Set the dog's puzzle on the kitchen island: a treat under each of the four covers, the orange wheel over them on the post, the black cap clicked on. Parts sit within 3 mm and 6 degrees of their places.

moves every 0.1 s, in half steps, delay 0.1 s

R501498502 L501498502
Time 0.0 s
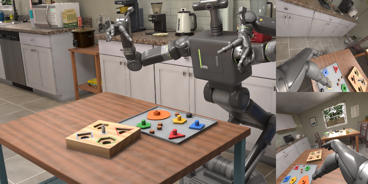C517 R473564705536549421423468445096t515488623i521606624m504606625r487607622l472604602e485614800 L587578616420553471448464577096t515512623i521394624m504394625r487393622l472396602e682568630

R503490501e502488508 L501492502e505488506
R504474505e508464521 L504474503498500501500e514460520
R505454506498500501500e512440530 L504454505e522430531
R505440506e513428527 L507440505e524410540
R504442503e511430517 L504442503e519406540
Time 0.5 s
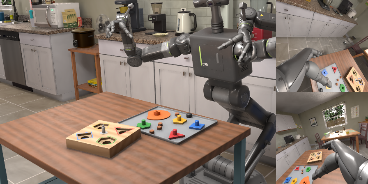C517 R473558706536549421423468445096t515488623i521606624m504606625r487607622l472604602e486608803 L587572616420552471448464578096t515512623i521394624m504394625r487393622l472396602e685561633

R500450500e511438513 L500450500e515412535
R496458497e511444513 L496460497e512418530
R494472496e514452515 L496470497502500499500e510426524
R496488495502500499500e511466514 L498484496e504442518
L499498498e503470510
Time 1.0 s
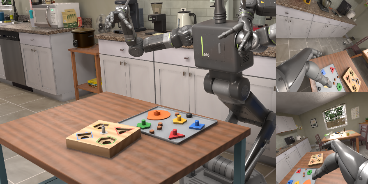C517 R473547706536549421423468445096t515488623i521606624m504606625r487607622l472604602e489593806 L587562616420553471448464578096t515512623i521394624m504394625r487393622l472396602e688540641

Le499494503
hold
hold
hold
B501498503
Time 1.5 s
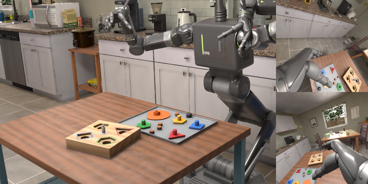C517 R473548705536549421423468445096t515488623i521606624m504606625r487607622l472604602e490591807 L587563616420553471448464577096t515512623i521394624m504394625r487393622l472396602e688536642

B505493511
B510485524
B516477537
B522470549
B527464558
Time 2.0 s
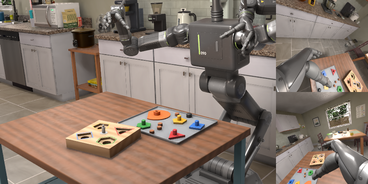C517 R469547697542549424428468439096t515488623i521606624m504606625r487607622l472604602e480591802 L590562617423553465442464573096t515512623i521394624m504394625r487393622l472396602e688536649

L495498498 B531459566
B535455574
B537453578
B538451582
B538452581
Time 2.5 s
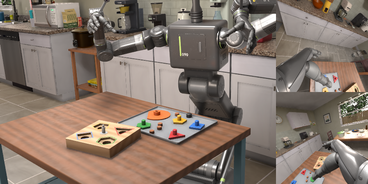C517 R457548668560549437445468423096t515488623i521606624m504606625r487607622l472604602e443591773 L594562620434553447426464556096t515512623i521394624m504394625r487393622l472396602e682536675

B537453579
B535455574
R504498496 B532458569
B528463561
B523470550
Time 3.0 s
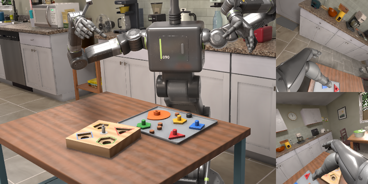C517 R452548633575549456468468411096t515488623i521606624m504606625r487607622l472604602e411591731 L597562625451553431413464534096t515512623i521394624m504394625r487393622l472396602e668537702

B517476539
B512484526
B506491514
hold
hold
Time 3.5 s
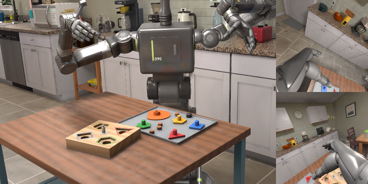C517 R454548619579549464478468408096t515488623i521606624m504606625r487607622l472604602e400591708 L599562626459553426410464525096t515512623i521394624m504394625r487393622l472396602e659537712

hold
hold
hold
hold
hold
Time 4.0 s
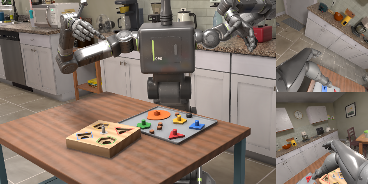C517 R454548620579549464478468408096t515488623i521606624m504606625r487607622l472604602e400591709 L599562627458553426410464525096t515512623i521394624m504394625r487393622l472396602e659536713

hold
hold
E490506
E465522
E432543
E400562
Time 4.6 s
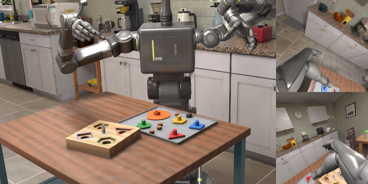C517 R454548620579549464478468408096t515488623i521606624m504606625r487607622l472604602e400591709 L599562627458553426410464525096t515512623i521394624m504394625r487393622l472396602e659536713

E383572
E385571
E406559
E440538
hold
